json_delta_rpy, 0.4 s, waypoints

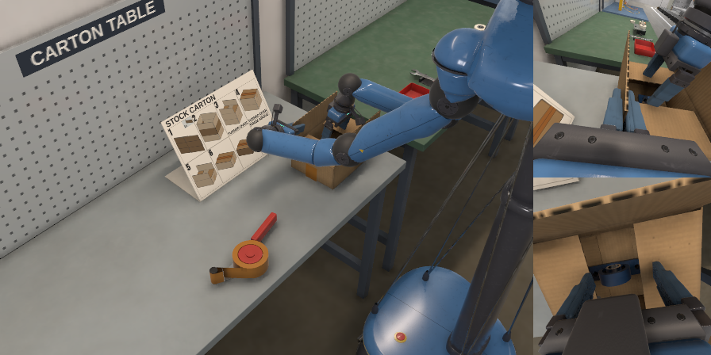R 547 8 114, 21 0 -98, 0 -100 0, 94. L 624 110 159, 0 -94 -34, -100 0 0, 7. Base. Camera -327 1316 1348, 50 -54 -68, -75 -66 -2

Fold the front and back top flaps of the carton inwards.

{"right": {"position": {"x": 0.6, "y": 0.5, "z": -2.3}, "rotation": {"roll": 0.3, "pitch": 0.0, "yaw": 0.0}}, "left": {"position": {"x": -9.8, "y": 0.1, "z": -2.0}, "rotation": {"roll": 0.3, "pitch": -10.2, "yaw": 0.0}, "grip": 0.00}, "base": {"forward": -0.1, "left": 0.0, "turn_left": 0.0}}
